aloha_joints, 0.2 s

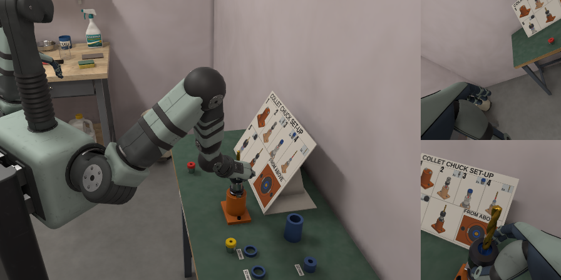R joints 144 26 4 130 15 37 39, 507 -265 162, 41 39 -82, 69 -72 0, 43, tips 12 11 104, 20 67 105, 5 66 105, -9 36 47. L joints 167 -8 -85 124 -66 -32 -32, 304 419 372, 0 0 -100, -100 0 0, 81, tips 13 10 103, 18 -89 104, 3 -89 105, -11 -90 102. Torso joints 815. Base. Camera -332 -832 895, 67 54 -51, 63 -77 1
[2.906, -0.133, -1.479, 2.173, -1.152, -0.557, -0.557, 1.00, 0.013, 0.010, 0.103, 0.018, -0.089, 0.104, 0.003, -0.089, 0.105, -0.011, -0.090, 0.102, 2.509, 0.449, 0.061, 2.269, 0.264, 0.653, 0.673, 0.54, 0.012, 0.011, 0.104, 0.020, 0.067, 0.105, 0.005, 0.066, 0.105, -0.009, 0.036, 0.047, 0.815, 0.000, 0.000, 0.000]

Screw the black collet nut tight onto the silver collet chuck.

[2.906, -0.131, -1.480, 2.175, -1.151, -0.555, -0.562, 1.00, 0.013, 0.010, 0.103, 0.018, -0.089, 0.104, 0.003, -0.089, 0.105, -0.011, -0.090, 0.102, 2.443, 0.209, 0.186, 2.268, 0.606, 0.609, 1.294, 0.35, 0.014, 0.032, 0.101, 0.019, 0.056, 0.104, 0.005, 0.057, 0.102, -0.009, 0.036, 0.047, 0.816, 0.000, 0.000, 0.000]
